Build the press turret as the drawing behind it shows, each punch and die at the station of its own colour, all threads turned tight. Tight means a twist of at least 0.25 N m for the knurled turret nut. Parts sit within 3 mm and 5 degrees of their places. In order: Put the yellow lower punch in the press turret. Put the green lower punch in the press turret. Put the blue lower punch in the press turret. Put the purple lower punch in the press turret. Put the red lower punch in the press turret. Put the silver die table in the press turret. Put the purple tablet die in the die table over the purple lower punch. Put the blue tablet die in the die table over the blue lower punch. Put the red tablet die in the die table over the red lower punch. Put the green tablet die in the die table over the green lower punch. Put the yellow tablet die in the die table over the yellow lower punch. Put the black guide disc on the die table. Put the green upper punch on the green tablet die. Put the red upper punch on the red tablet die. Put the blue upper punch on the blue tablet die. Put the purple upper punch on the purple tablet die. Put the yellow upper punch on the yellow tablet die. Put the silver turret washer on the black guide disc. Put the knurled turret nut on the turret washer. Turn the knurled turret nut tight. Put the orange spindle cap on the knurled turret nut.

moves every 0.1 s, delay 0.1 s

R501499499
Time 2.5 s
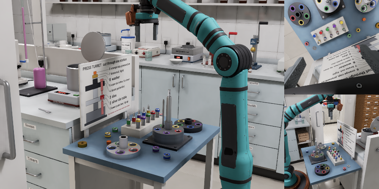C514 R506539669500600500430500428110

R501500502
R502502507500501500500
R502514514499505499500
R503531520499511498500
R503548525497519498500
R504559527496526497500
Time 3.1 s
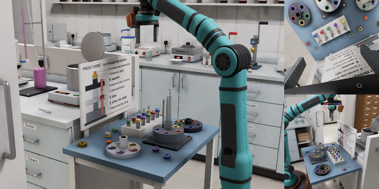C514 R507543673501600499427500431110

R504564528495531497500
R504567527495533497500
R504567527495534497500
R504567526495534498460
R504567526494534499460
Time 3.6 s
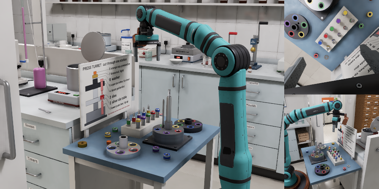C514 R508569684503600491406500466110

R504567525494534499460
R504568525494534500460
R504568525494534500473
R504568524494534501500
R503568523494534502500
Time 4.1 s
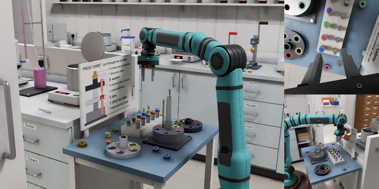C514 R510599696496598481402500519037

R503564520495530502500
R502558517497523502500
R502547512498515501500
R501536507
R501523503500504500500
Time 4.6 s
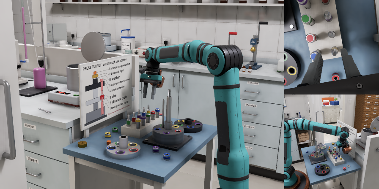C514 R510622703487597478414500550037

hold
hold
R500499499
hold
hold
hold
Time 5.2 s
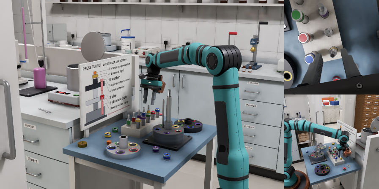C514 R511628705486597478415500553037

hold
R500498498
R500497498
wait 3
R500501499
R501509499
R501519500
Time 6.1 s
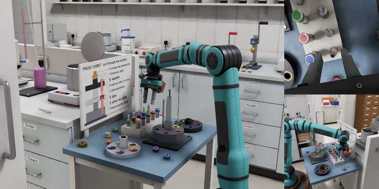C514 R511628704486597478415500553037

R500528500
R500531500
R500527499
R500520499
R500512499
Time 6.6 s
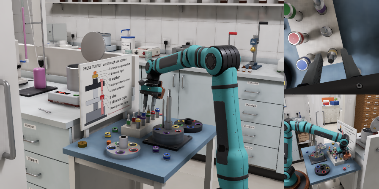C514 R511639705487597478415500553037

hold
hold
R501499499500499501463
hold
hold
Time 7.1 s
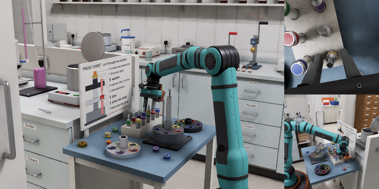C514 R510641705486597478415500553033

R500499499501500500500
R500498499
R500491499
R500483499
R500473499500500500500
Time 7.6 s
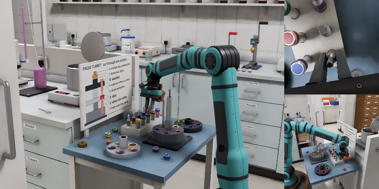C514 R511641705486597478415500553018

R500468498
R500470499
R500477499
R500485499
hold
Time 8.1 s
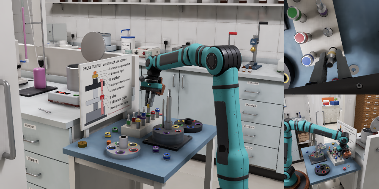C514 R511631705486597478415500553018

hold
hold
hold
R502488497500501500500
R504477493500504500500
R511466480500511500500
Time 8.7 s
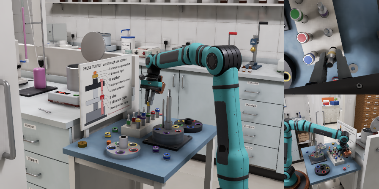C514 R511629705486597478415500553018

R518461466500520500500
R526464452500528500500
R531470444500533500500
R533476440500536500500
R534479438500537500500
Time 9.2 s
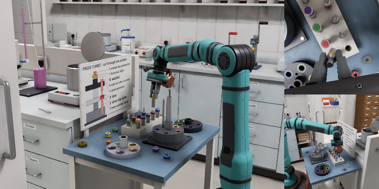C514 R518616691480597483433500574018

R535481438500538500500
R535482437499538500500
R535484437499537500500
R535489438499537500500
R532504443500535500500
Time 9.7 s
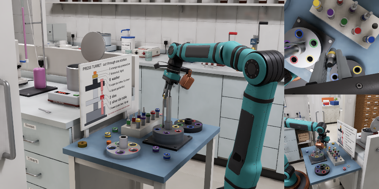C514 R533608664474596496485500599018

R527521451500533500500
R520536465500525500500
R512542479500516500500
R507538490500508500500
R503529495
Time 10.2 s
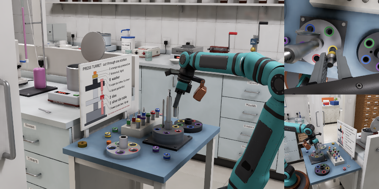C514 R542619648474596506523500597018

R502517498
hold
hold
hold
hold
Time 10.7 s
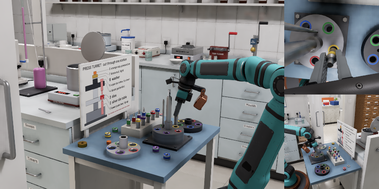C514 R542625647474596507524500597018

hold
hold
R501499500
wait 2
R500504500
R500509501499501499500
R501514501
R501516500
R501520499500500500500
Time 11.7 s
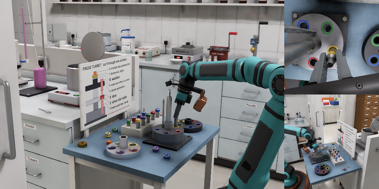C514 R542629648475597506525501597018

R501524500
R501521500
R501517499
hold
hold
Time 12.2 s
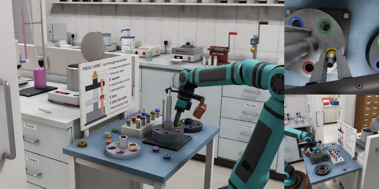C514 R542637648475597506525500597018

hold
hold
R501500500500500500510
hold
hold
hold
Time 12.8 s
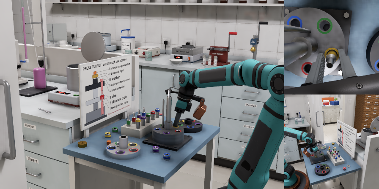C514 R542637648475597506525500597028

R500497499
R500487499
R500475499
R500457500501499500500
R499443502501498500500
R496432505500496499500
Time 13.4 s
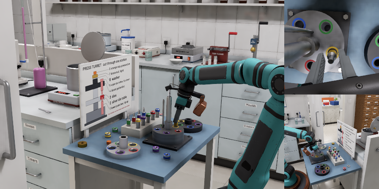C514 R542631648475597506525500597028

R492429509499494498500
R484439518499493497500
R476456527499492497500
R467485536499492497500
R460511542499492497509
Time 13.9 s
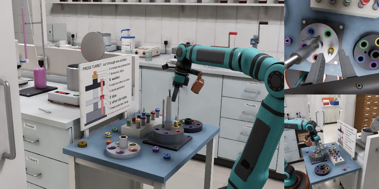C514 R538606653478597504517500598028

R452529540500492498500
R444535534500492498500
R437531522500492498500
R431525509500491497500
R427518495500491497500
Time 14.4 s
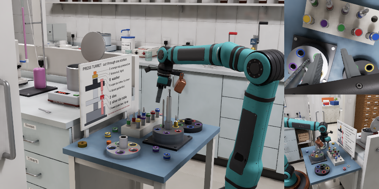C514 R518615668481598501506500600037

R426514485501491497500
R433516481501493498500
R443520481500494499500
R461523486
R477522491
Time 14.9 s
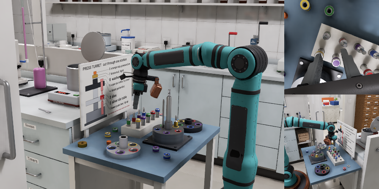C514 R490622664486599500495500600037

R490515495
R497507498
hold
hold
hold
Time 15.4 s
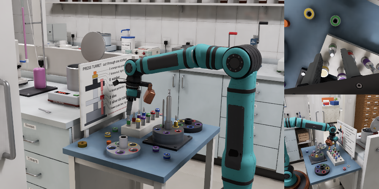C514 R484628662486599499493500600037

R501509500
R501519500
R501528500501500499500
R501531500
R501526499
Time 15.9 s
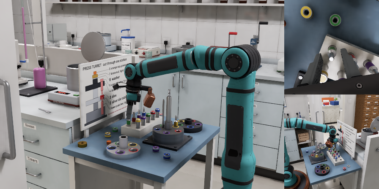C514 R484636663486599499493500600037

R501520499500500500500
R501511499
hold
hold
R501499500500500500463
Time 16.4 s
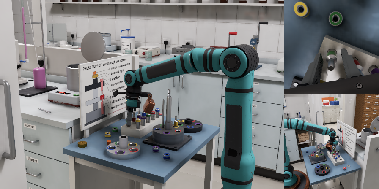C514 R485642662486599499493500600037

hold
hold
hold
R500498499
R500491499
R500483499
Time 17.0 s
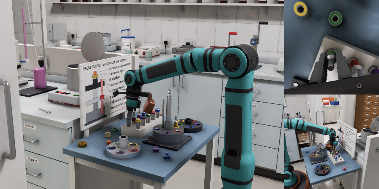C514 R484641662487599499493500600018

R501473499
R501468499
R501470500
R501477500
hold
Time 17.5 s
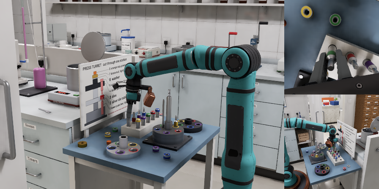C514 R485631662487599499493500600018

hold
hold
hold
R502487500500498500500
R506475501500495500500
R519463504500485500500
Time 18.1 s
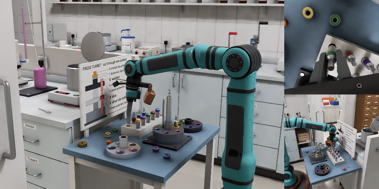C514 R485628663487599499492500600018

R534460508500474500500
R551469511500464500500
R563481512500459500500
R569491505500457500500
R571495494500457500500
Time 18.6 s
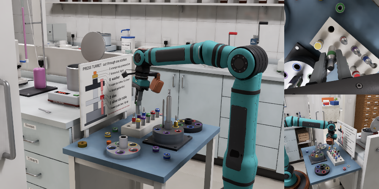C514 R501617666488599493453500588018

R565497475500457500500
R557499461500459499500
R543508457500467499500
R531519463500477499500
R518525476
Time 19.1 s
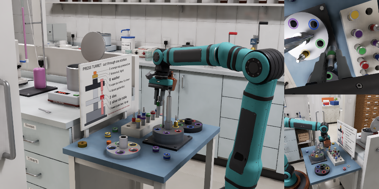C514 R524617655493599488414500551018

R509525488
R504520495
R502518498
R501516499
R501517499
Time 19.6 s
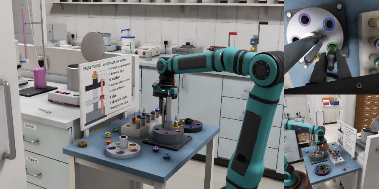C514 R528626651494599487410500544018

R500520499
R500523499
R501521499
R501516499
R501509499
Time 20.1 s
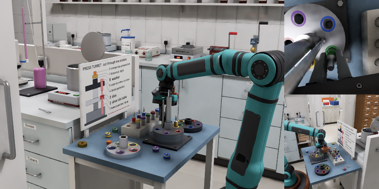C514 R528636651494599487410500544018

hold
hold
hold
hold
R501499500500500500510
hold
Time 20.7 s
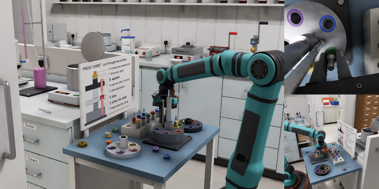C514 R528637651494599488410500544018

hold
hold
R500494499
R500485499
R499471500500499501500
